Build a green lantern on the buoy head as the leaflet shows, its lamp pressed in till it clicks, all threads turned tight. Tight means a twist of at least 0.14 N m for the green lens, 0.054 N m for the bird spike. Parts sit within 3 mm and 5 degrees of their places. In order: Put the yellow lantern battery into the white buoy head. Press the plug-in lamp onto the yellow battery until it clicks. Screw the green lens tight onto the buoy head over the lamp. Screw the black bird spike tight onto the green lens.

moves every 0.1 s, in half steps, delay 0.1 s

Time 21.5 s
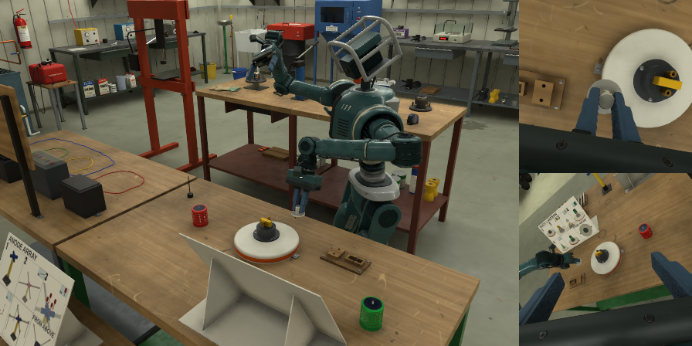C525 R494593685470555422428540556110e525623771 L524681561482595475422501562017e600620536

L412500535
L416510535
L430518528
L445526521
L463530516
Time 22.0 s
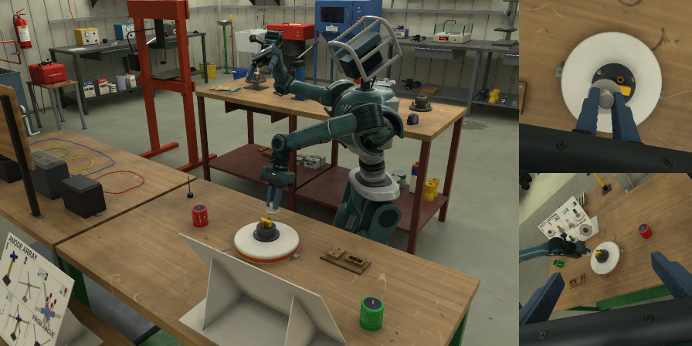C525 R494593685470555422428540556110e525623771 L503683569482595475422501562017e574599547

L481528509
L492522502
L498512500
hold
hold
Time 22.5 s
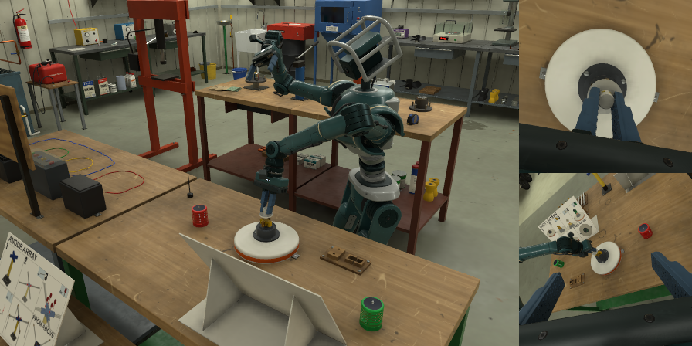C525 R494593685470555422428540556110e525623771 L499688570481595476422501563017e567600550

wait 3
L498504500
L498508500
L498508500
L500510500
L500510500
L500510500
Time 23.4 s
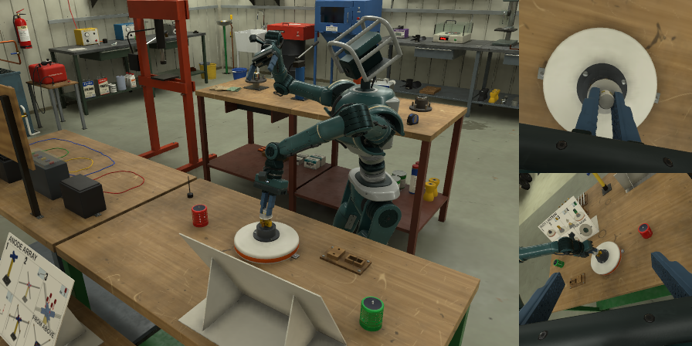C525 R494593685470555422428540556110e525623771 L499690570481595476422501563017e566601550

L500510500
L500510500
L500510500502500500500
L500512500
L500516500
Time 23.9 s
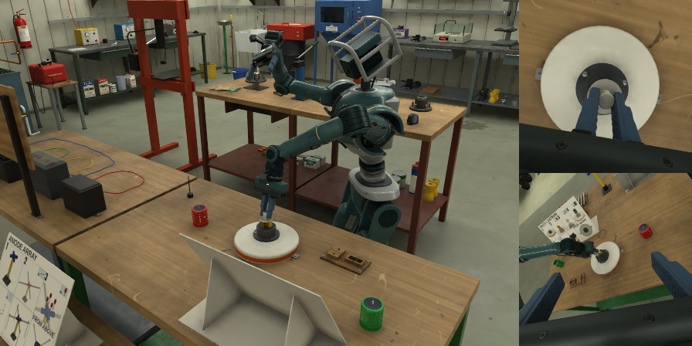C525 R495593685470554422428540556110e525623771 L499692570481595476422500563017e565602550

L500522500
L500526500
L500530500
L500536500
L498502498502500498500
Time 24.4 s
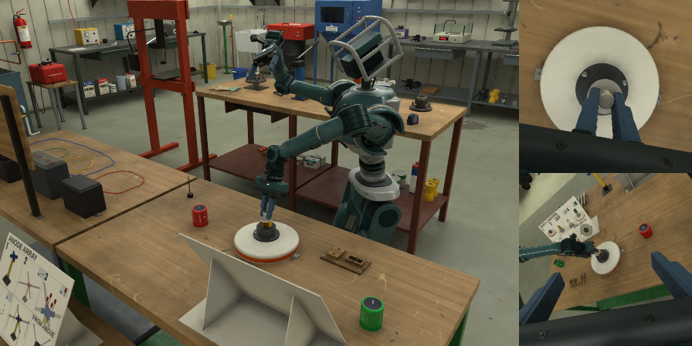C525 R495593685470554422428540556110e525623771 L499692570480595475422500562017e564602551

hold
L498502500
hold
hold
hold
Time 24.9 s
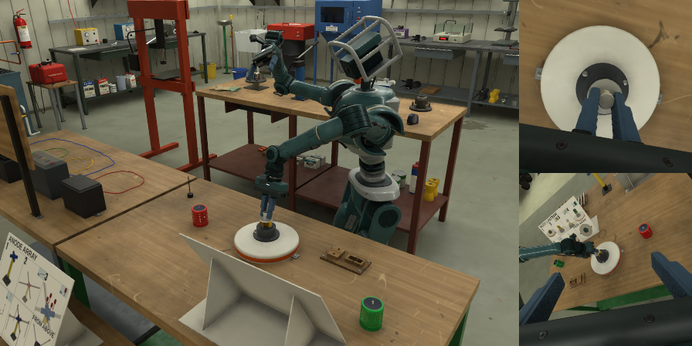C525 R495593685470555422428540556110e525623771 L499692570481595476422501562017e565602551

L500498500
L500496500
hold
hold
L500500500500500500500
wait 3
L500500500500500500514
hold
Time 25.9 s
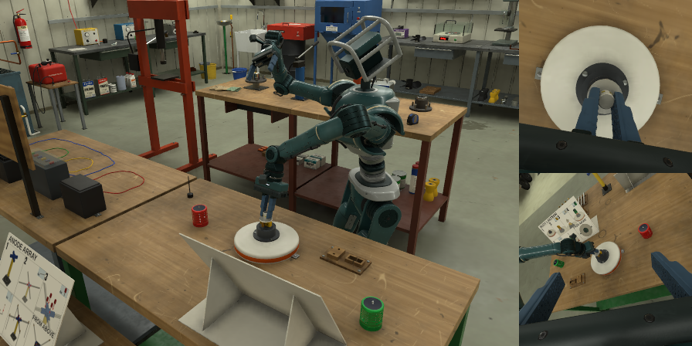C525 R494593685470555422428540556110e525623771 L499692570481595476422500563017e565601551

hold
hold
hold
hold
L502472500502500500540
L504446496502500500540
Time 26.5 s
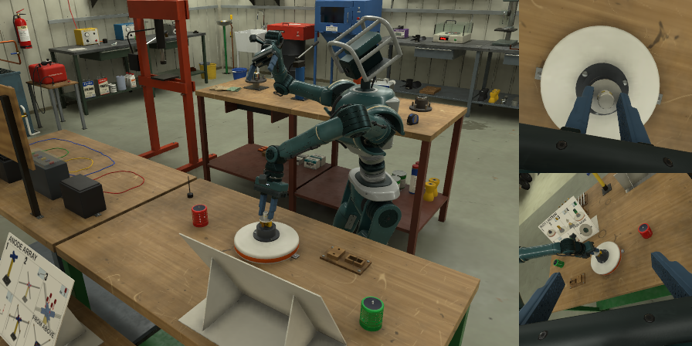C525 R494593685470555422428540556110e525623771 L499692570481595476422500563031e565601551

L518442471500498500540
L535452446500492500540
L544466435506480500537
L546478433508470500500
L552484427508466498500e570540466
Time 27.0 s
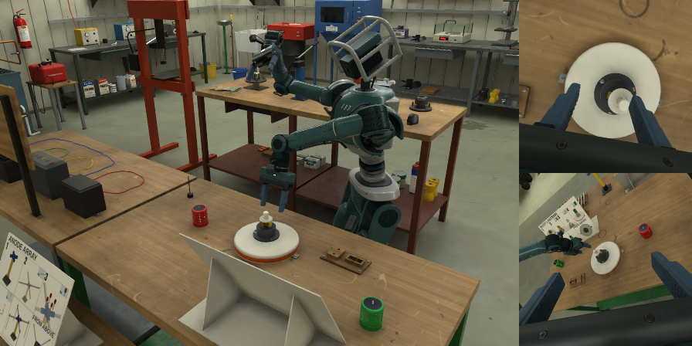C525 R494593685470554422428540556110e525623771 L505679561483596477417498556067e580601545

L555486418508464498500e576556465
L559488412508464500500
L563490408508466500500
L563494408506466500500
L563500408506466500500e542654493
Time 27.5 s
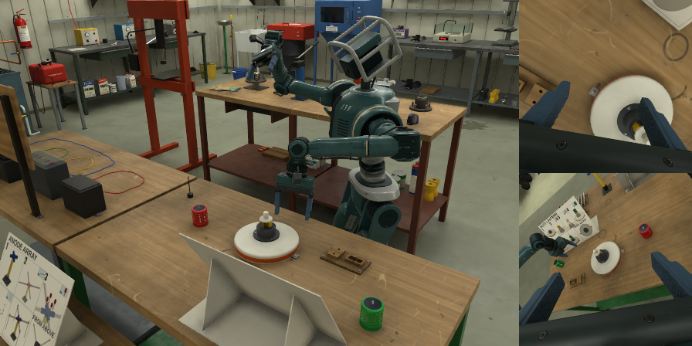C525 R494593685470554422428541556110e525623771 L519676541489598481405495530086e601618536

L561506410506466498500e527644508
L567512408508464498500e519592513
L565514410508464498500e525544511
L567518410506464498500e526518506
L563522410506466498500e520510505
